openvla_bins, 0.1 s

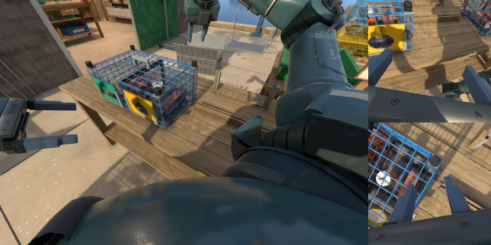R 50 -346 517, -8 35 93, 98 -15 14, 44. L -274 -3 307, 77 -5 63, 51 65 -56, 110. Base. Head -38 48. Camera 497, 0 -67 -74

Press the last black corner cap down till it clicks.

128 131 123 128 128 128 140 128 128 128 128 128 128 255 128 128 128 128 128
